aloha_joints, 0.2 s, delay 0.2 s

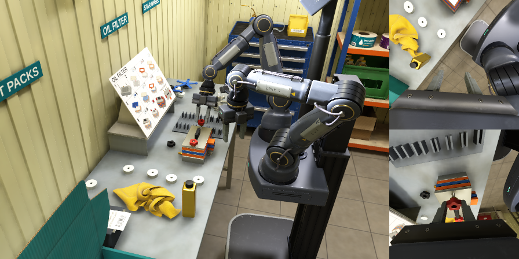R joints -1 21 12 115 3 39 -71, 407 -68 129, 7 46 -88, -99 16 0, 34. L joints -22 -21 -7 114 -22 92 -45, 251 269 280, 0 0 -100, -87 -49 -1, 52. Torso joints 511. Base. Camera 244 1238 918, 12 -83 -54, -99 -16 2
[-0.383, -0.364, -0.125, 1.994, -0.388, 1.599, -0.780, 0.47, -0.019, 0.358, 0.218, 2.004, 0.058, 0.687, -1.245, 0.31, 0.511, 0.000, 0.000, 0.000]

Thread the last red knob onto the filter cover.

[-0.383, -0.364, -0.125, 1.994, -0.388, 1.599, -0.780, 0.47, -0.019, 0.366, 0.217, 2.005, 0.057, 0.679, -1.246, 0.00, 0.511, 0.000, 0.000, 0.000]
